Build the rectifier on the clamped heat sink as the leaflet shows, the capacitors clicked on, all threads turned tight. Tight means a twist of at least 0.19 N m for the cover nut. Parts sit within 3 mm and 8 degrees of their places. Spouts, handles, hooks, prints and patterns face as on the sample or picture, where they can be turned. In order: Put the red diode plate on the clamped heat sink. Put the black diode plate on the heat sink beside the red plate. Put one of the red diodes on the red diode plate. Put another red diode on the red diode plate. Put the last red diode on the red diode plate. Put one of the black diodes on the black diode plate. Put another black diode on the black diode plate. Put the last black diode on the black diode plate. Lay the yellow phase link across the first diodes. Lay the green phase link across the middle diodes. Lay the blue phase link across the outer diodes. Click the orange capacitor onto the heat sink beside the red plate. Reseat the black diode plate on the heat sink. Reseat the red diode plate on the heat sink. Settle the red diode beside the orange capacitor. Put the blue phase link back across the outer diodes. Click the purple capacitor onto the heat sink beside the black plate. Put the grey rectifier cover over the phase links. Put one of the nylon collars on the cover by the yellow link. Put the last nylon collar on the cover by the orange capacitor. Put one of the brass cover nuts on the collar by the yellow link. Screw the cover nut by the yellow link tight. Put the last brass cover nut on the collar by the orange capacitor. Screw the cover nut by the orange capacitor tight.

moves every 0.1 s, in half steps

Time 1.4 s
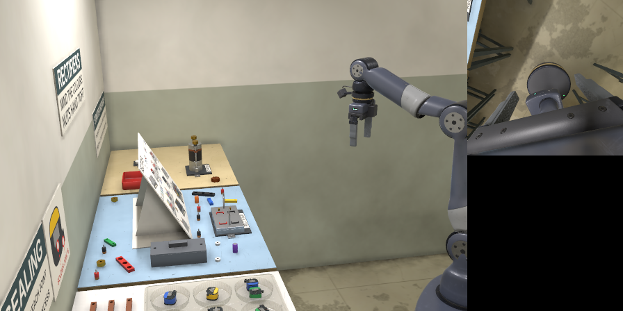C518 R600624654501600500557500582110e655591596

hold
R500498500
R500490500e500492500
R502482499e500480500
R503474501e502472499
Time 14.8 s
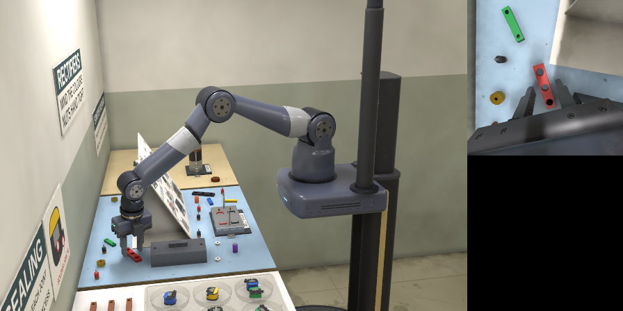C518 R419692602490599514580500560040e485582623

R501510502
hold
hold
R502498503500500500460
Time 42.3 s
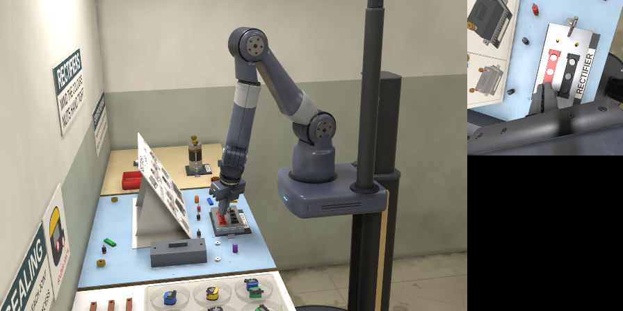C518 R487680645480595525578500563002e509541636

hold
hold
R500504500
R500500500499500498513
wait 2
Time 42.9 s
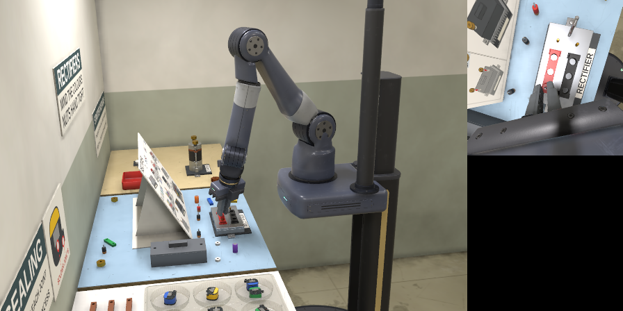C518 R487680645481595525578499563010e509541636

hold
hold
R504498502496500498500
R504498502490500492500
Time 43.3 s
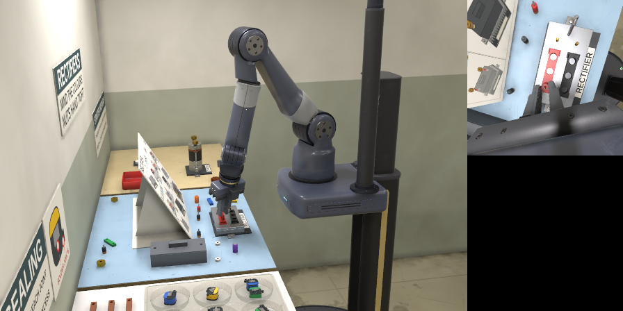C518 R487680644482596523578500563015e509540637

R501500502484500487500
R499500503480500484500
R499500503479498483500
R500502500479498483500
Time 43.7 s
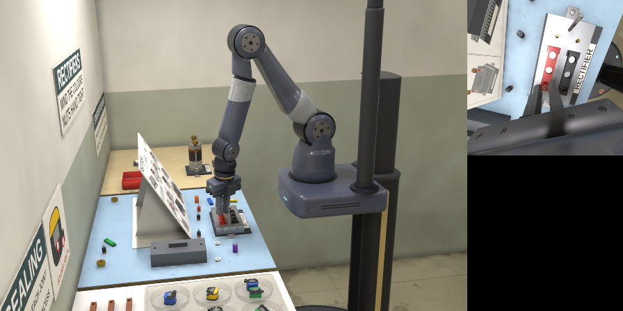C518 R487681645494600508578499563015e508539644

R502502499481500486500
R502500499487500492500
R502500499
hold
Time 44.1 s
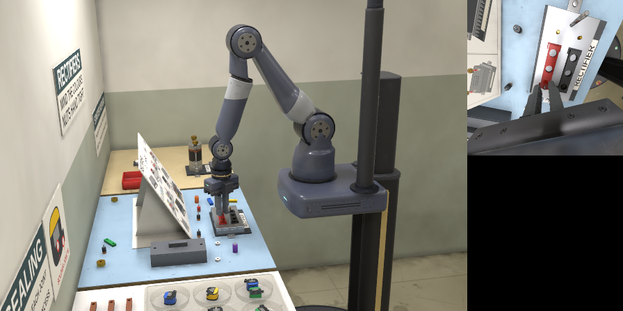C518 R487681644500600501578500563015e507540649

R501500502499500498500
R501500502499500498485
hold
hold
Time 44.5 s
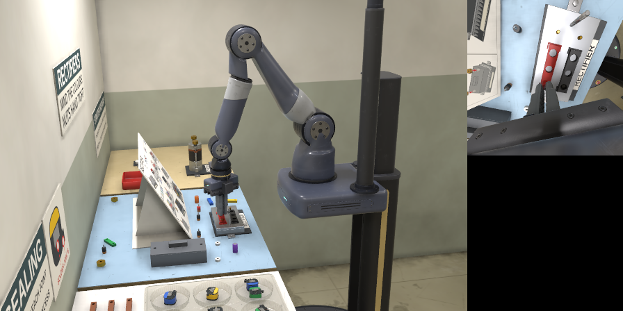C518 R487681644501600500578499563004e506540649

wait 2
R501502502
R501506502
R501512502
R501516502
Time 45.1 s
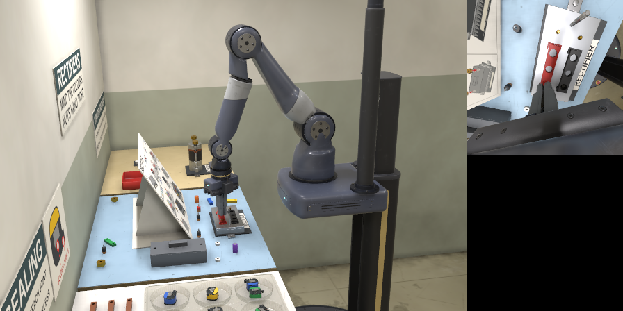C518 R487681644500600500578500563002e506540649

R501520502
R501524502
R501528502
R501528502500500500500
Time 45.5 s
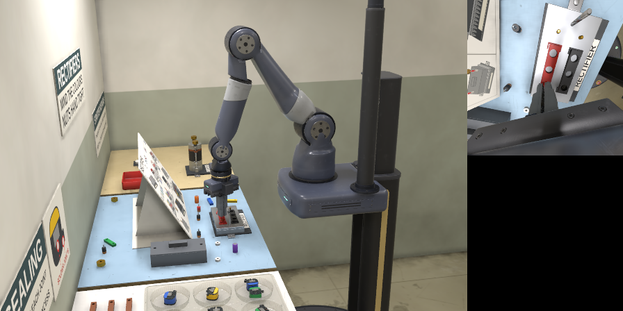C518 R487682644500600500578500563002e505541649

R501532502
R501534502
hold
hold
R501520502
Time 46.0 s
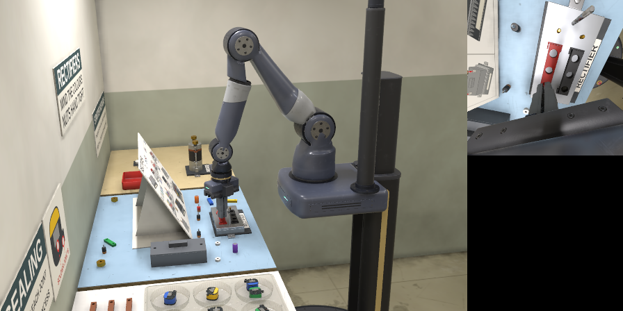C518 R487683644500600500578500563002e504542649

R501514502
R501506502
R501502502
R501500502
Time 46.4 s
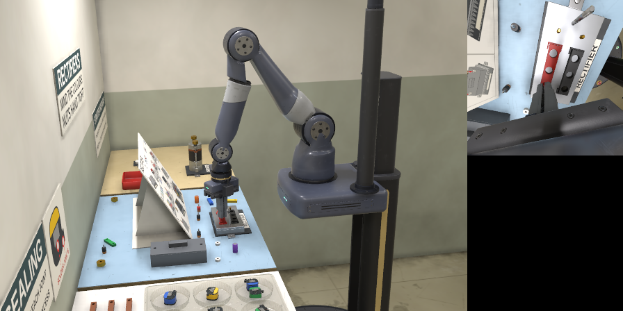C518 R487683644500600500578500563002e504542649

R501500502500500500513
hold
hold
hold
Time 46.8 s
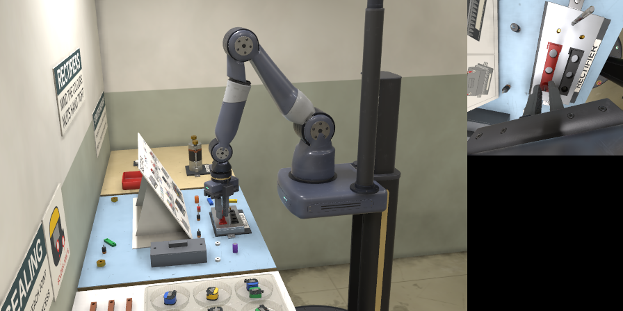C518 R487683645500600500578500563015e504542649

hold
hold
R500488500
R499478503500498500507
R498476508500496500500
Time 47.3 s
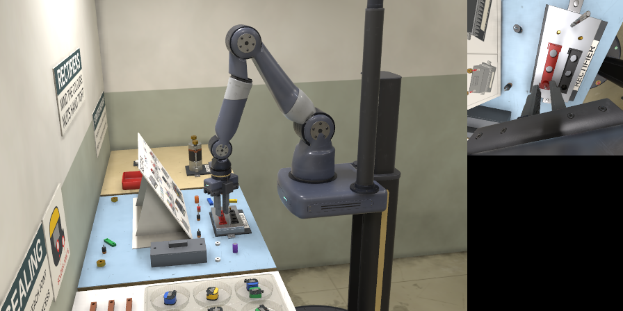C518 R487681645500600500578500563020e506540649

R490482518500494500500
R479494538500486500500
R465506556500478500500
R456512575500470500500
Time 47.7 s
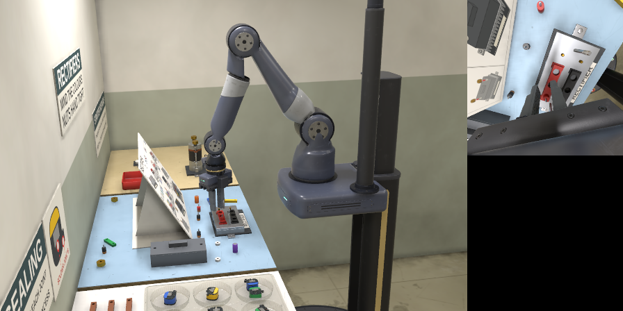C518 R482680652500600500571500571022e506539655

R449512586501466502500
R447510590501466502500
R449510589502466499500
R454508579503468501500
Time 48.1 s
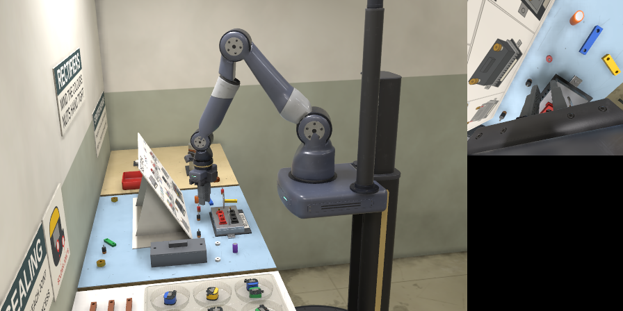C518 R469682673501600500548500588022e501544668

R460508567501472502500
R474510544501480502500
R487512523502490499500
R496508508502496499500
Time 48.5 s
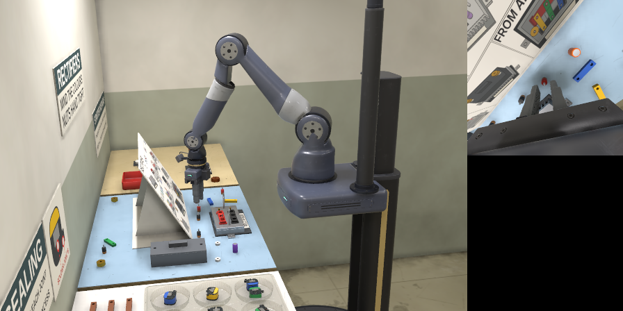C518 R464685682501600500536500593022e498548675

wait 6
R502498499
hold
hold
hold
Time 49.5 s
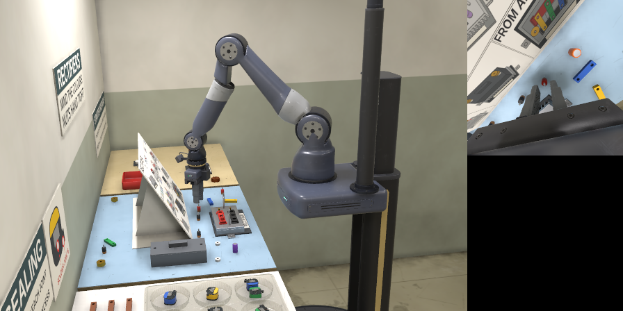C518 R464685681501600500536500593022e498548675

R502508496
R501518494
R502522496
R502520499
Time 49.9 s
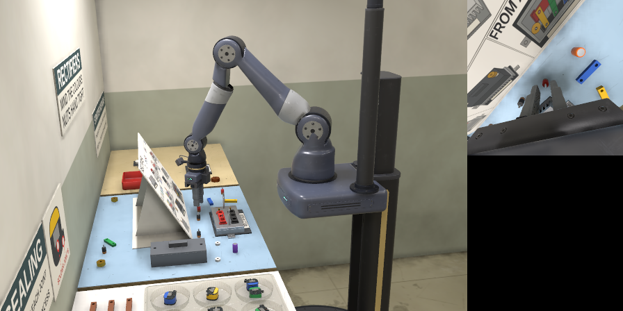C518 R465688681501600500536499593022e495551675

hold
R501502502
R501500502498500501478
hold
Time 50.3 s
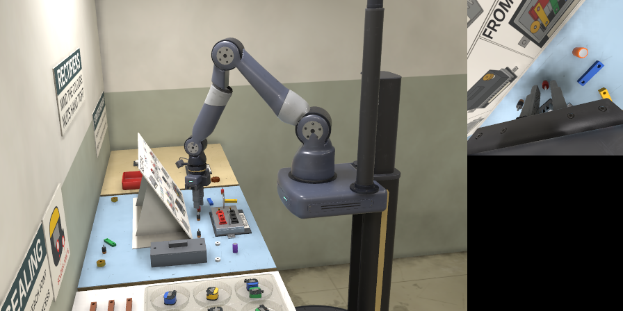C518 R464690681500600500536500593022e495552675

hold
hold
hold
hold
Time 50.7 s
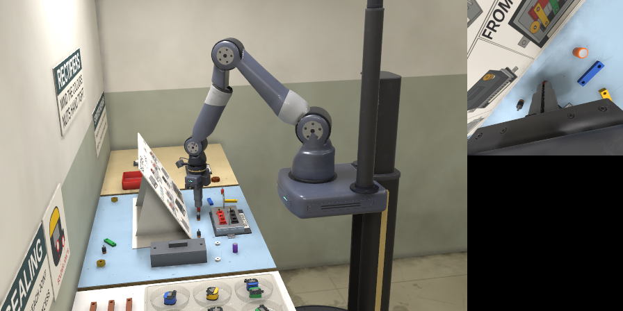C518 R464690681500600500536500593003e495552675

hold
hold
R503488498
R506478494500496500500
R516472477500486500500
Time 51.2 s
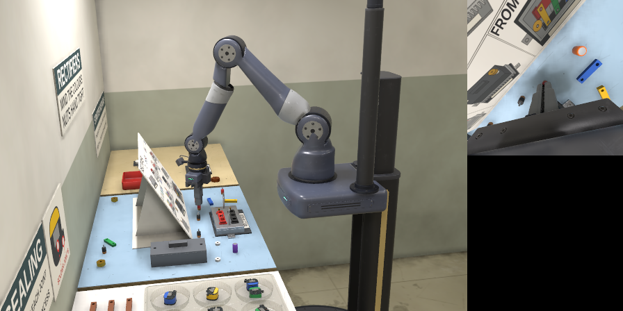C518 R465687680500600500535500594003e496550674

R530470459500476500500
R540468440501470502500
R548466428500466500500
R552468423500464500500
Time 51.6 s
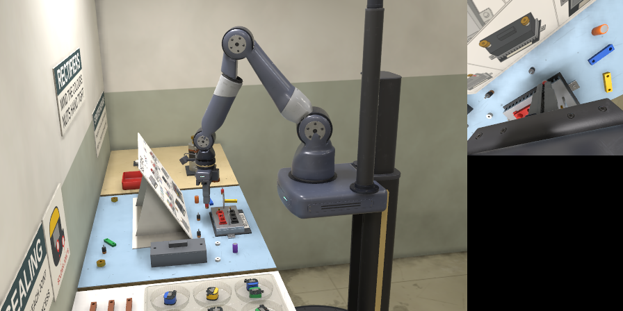C518 R473680668500600500513500599003e503542666

R554474426500466500500
R556486436499468498500
R551496450499472498500
R533506471499482498500
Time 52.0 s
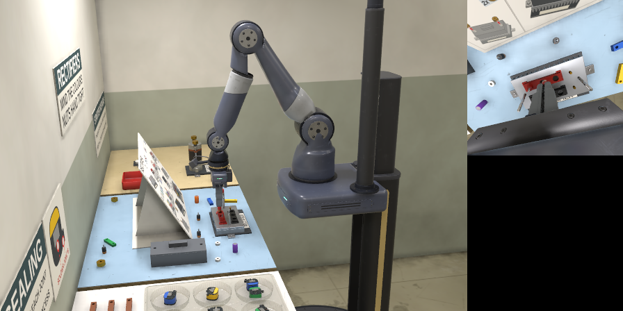C518 R485677653500600500487500599003e509537656

R516512487500490500500
R507510496
hold
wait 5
R501504502
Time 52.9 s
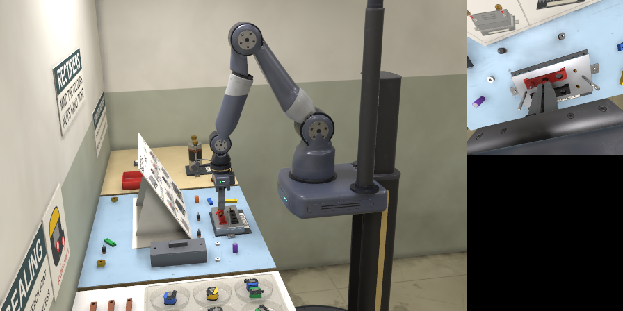C518 R486679652500600501484500599003e508538654

R501508502
R499508503
R497508502
R498512501
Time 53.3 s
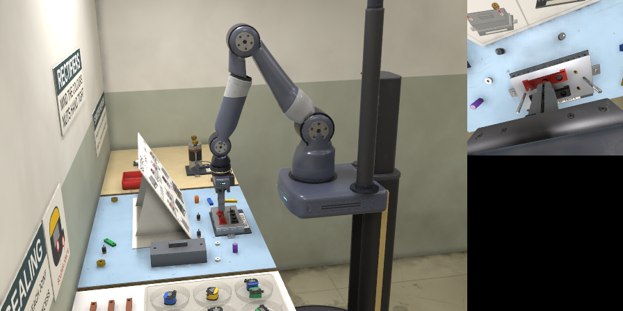C518 R486681652500600500484500599003e506540654

R501514502
R501518502
R501522502
R503524501
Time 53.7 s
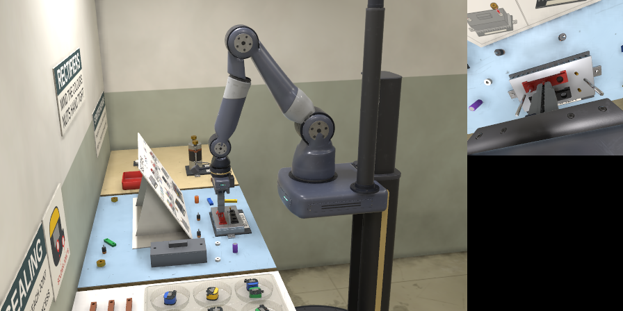C518 R486682652500600500484500599003e505540654

R503528501
R503532501
R503534501
hold
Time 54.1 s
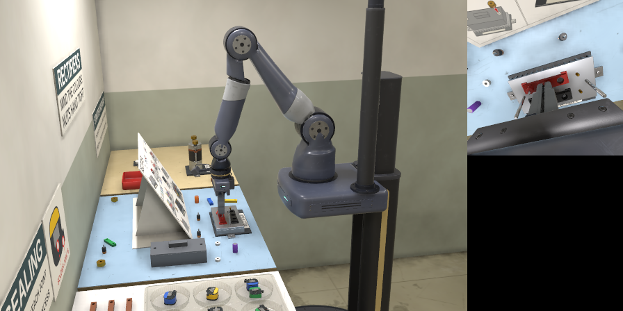C518 R486683652499600500485499599003e503542654

hold
R501520502
R503514501
R503508501
R503502501
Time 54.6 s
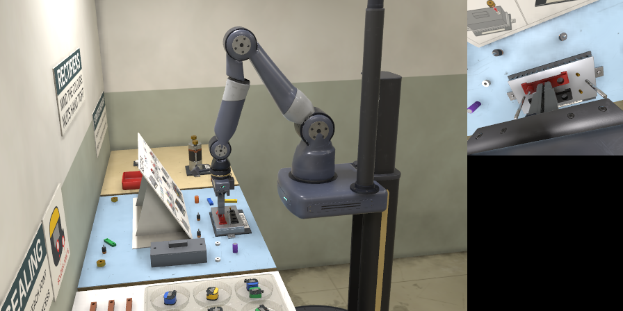C518 R486683652500600500485499599002e504542654

R503500501
R501500502500500500512
hold
hold
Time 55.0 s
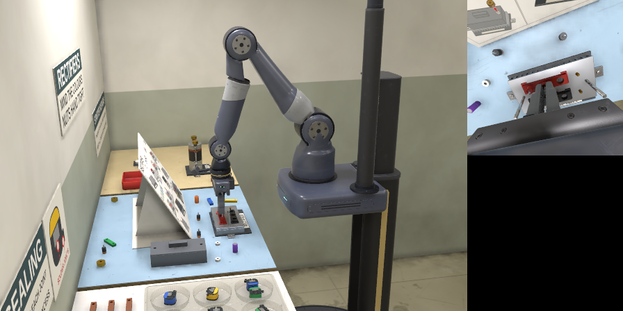C518 R486683652500600501485499599011e504541654

hold
hold
hold
R503490501
R501480502500500500507
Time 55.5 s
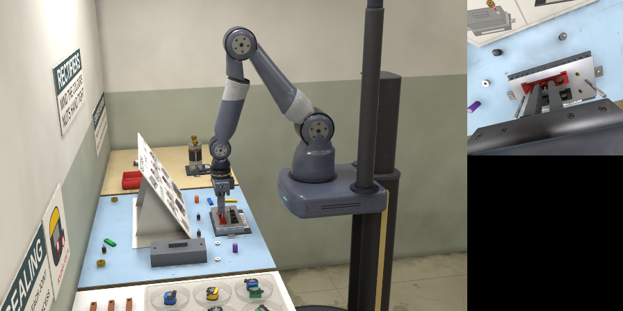C518 R486683652500600501485499599015e504541654

R499476506
R495478515
R490482535
R481488555
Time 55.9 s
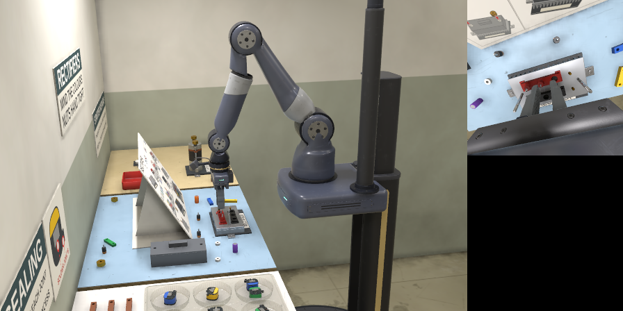C518 R485678654500600501485499599022e508538657

R477494578
R477496589
R483498598
R493502598
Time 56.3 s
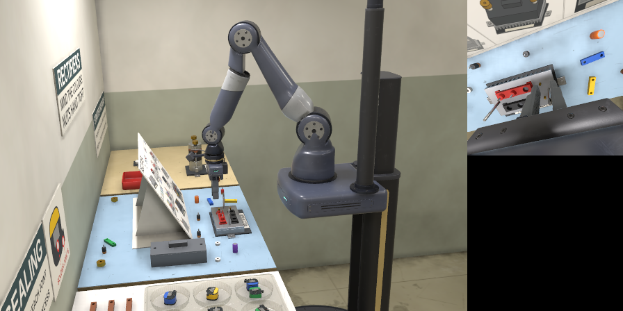C518 R480677674500600500485500599022e508538670

R500504598
R507506601
R510510599
R516512597
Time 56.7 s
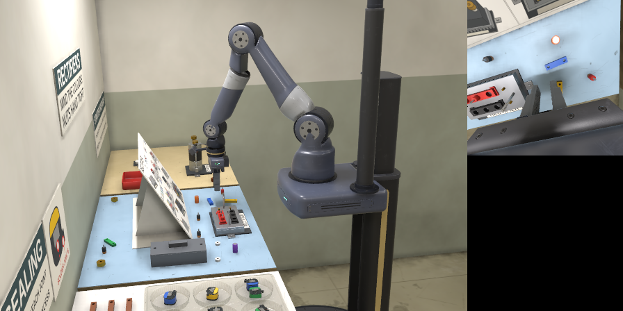C518 R481679696500600499485501599022e509541684

R518512596
R517514594
R513516582
R510516566
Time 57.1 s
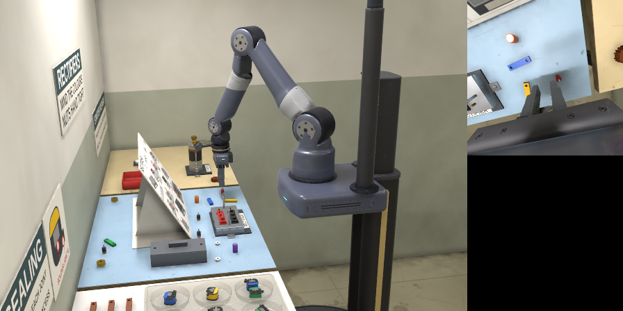C518 R484682716500600499485501599022e511545697

R507516543
R504514521
R502508506
hold
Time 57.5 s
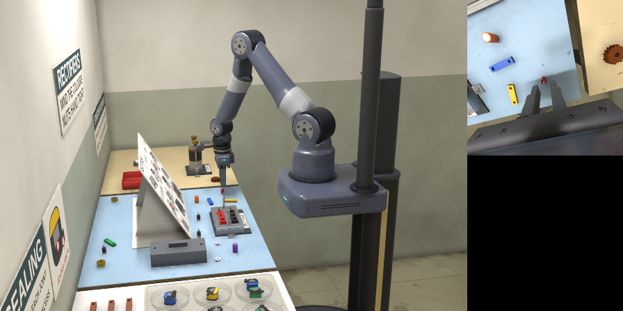C518 R485685722500600500485500599022e511548702

hold
hold
hold
R499504498
R497508495
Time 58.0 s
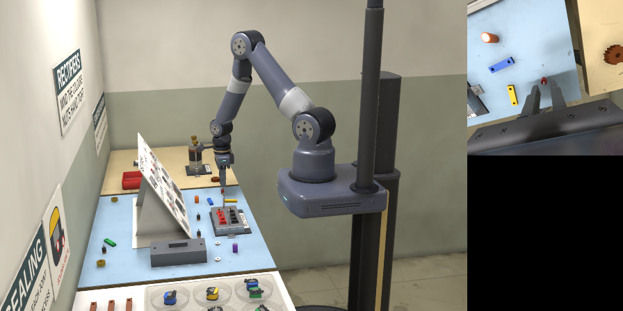C518 R485686722500600500485500599022e511548702

R497514495
R498518497
R501516497
R502512499
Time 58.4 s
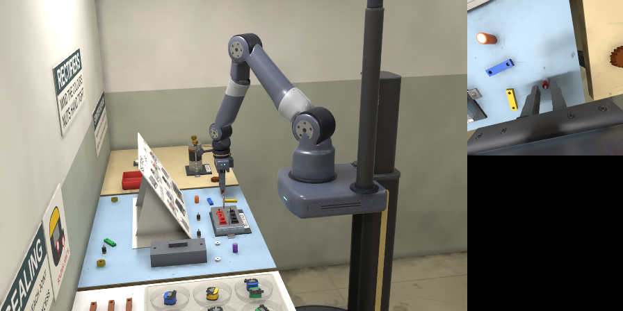C518 R484689721500600500485500599022e509551703

hold
hold
R502498499500500500478
hold
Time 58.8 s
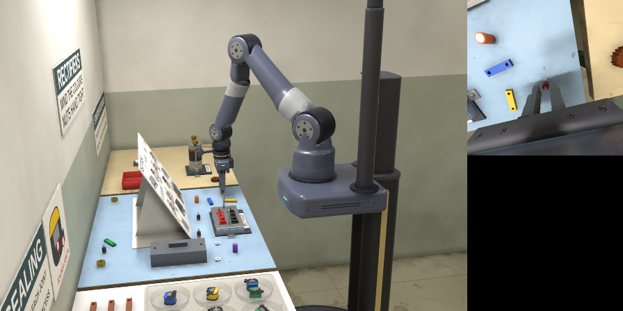C518 R484689721500600500485500599014e508551703

R500500500
R500500500
hold
hold
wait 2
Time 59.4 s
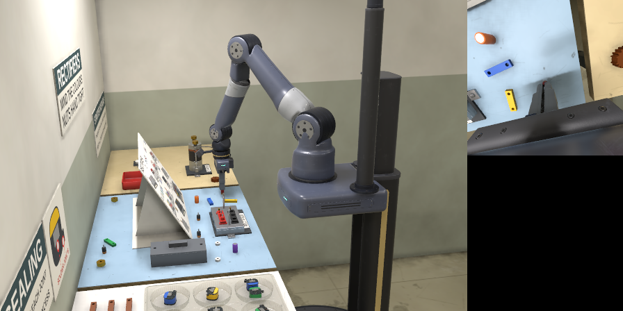C518 R484690721500600500485500599002e508551703

R501490497
R503482493
R508474476
R514470455
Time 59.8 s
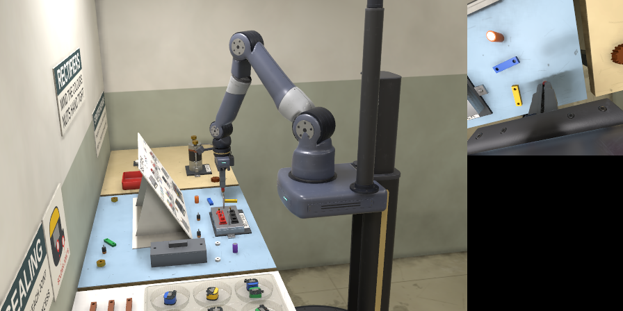C518 R485685717500600500485500599002e510548701

R519466435
R523466418
R526470409
R527476406
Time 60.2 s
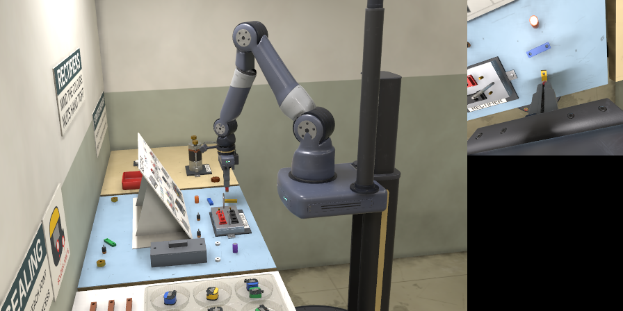C518 R490679702500600501485499599002e513540689

R527482403
R525486404
R522488402
R514492402
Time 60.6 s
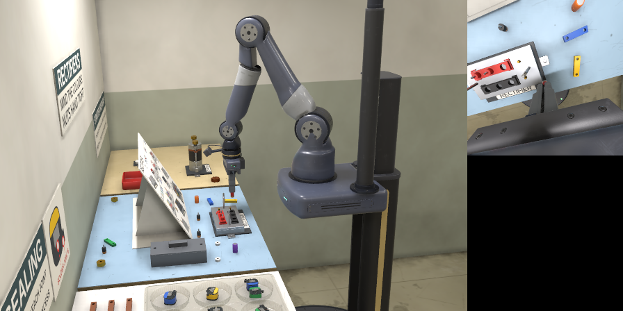C518 R495675678500600501485499599002e514534675

R493496409
R471498416
R456506433
R452512453
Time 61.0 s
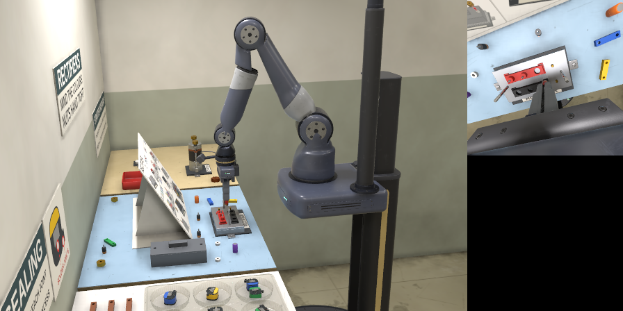C518 R489676662500600501485499599002e512535662

R464516474
R482516490
R493510497
hold
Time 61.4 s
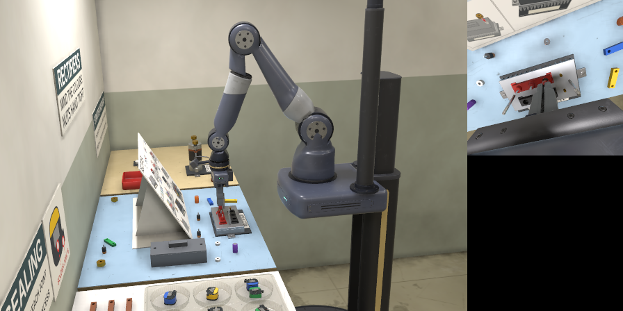C518 R485679659500600500485500599002e507538660

hold
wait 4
R501502502
R501506502
R498510501
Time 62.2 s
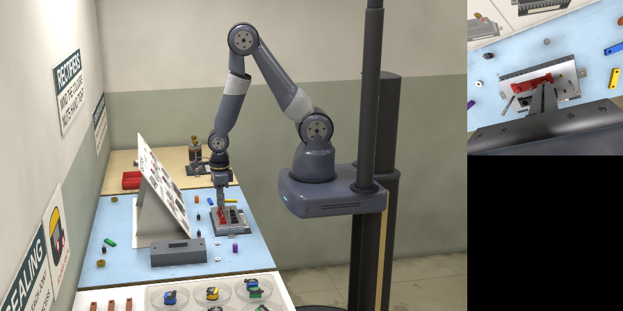C518 R485680659500600500485500599002e506539660

R497510502
R498512501
R503514501
R503518501
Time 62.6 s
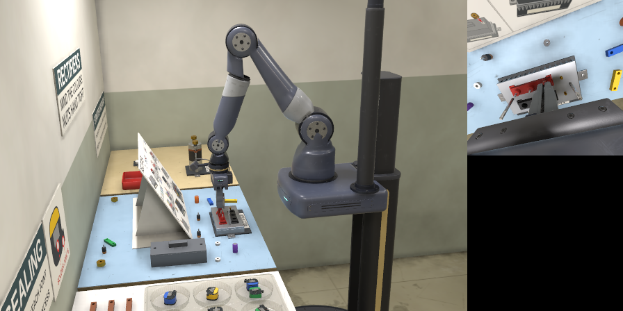C518 R485681659500600500485499599002e505540660

R503522501
R503526501
R501528502
R501530502
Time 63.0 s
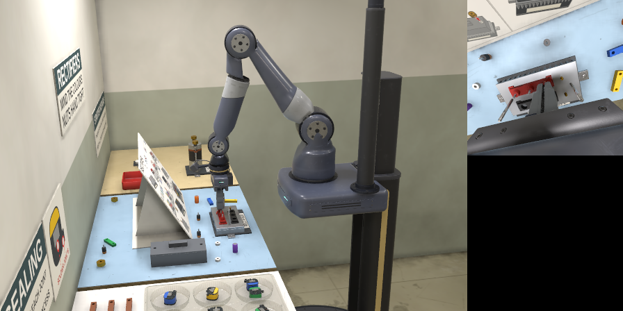C518 R485682659500600500485500599002e504541660

R501534502
hold
hold
R501520502
R501512502
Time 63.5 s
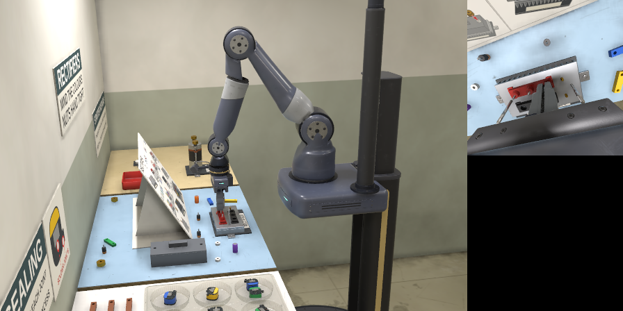C518 R485683659500600500485500599002e503542660

R501506502
R501500502
hold
R503500501500500500513
hold
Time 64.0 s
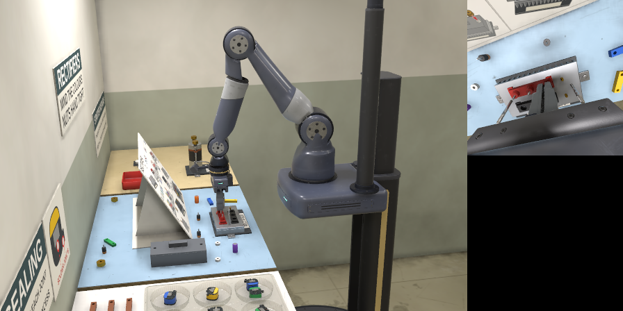C518 R485683659500600500485500599002e503542660

hold
R500500500
hold
hold
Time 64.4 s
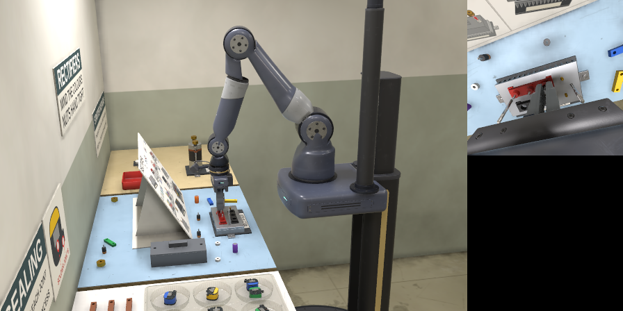C518 R485683659500600500485500599011e503541660

hold
hold
hold
hold
R501488502
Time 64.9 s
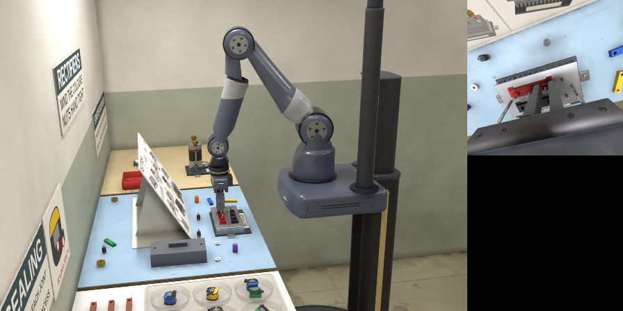C518 R485683659500600500484500599015e503542660

R502478499500500500507
R501476494498502501500
R495478484498506501500
R487480463499512503500
